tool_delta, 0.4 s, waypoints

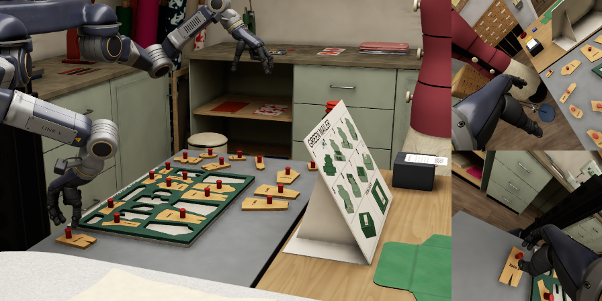R -373 560 1315, 0 100 0, -86 0 51, 30, tips 15 25 124, 24 69 126, 6 69 125, -10 40 66, -22 39 59. L 79 323 1995, 0 100 0, -93 0 36, 96, tips 15 12 123, 23 -106 124, 6 -106 125, -10 -40 66, -21 -39 60. Base. Camera 612, 0 29 96, 100 1 0

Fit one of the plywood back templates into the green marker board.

R499500512500500500488t500506500i500493500m500494500r500500500l500500500 L500500500t500500500i500500500m500500500r500500500l500500501
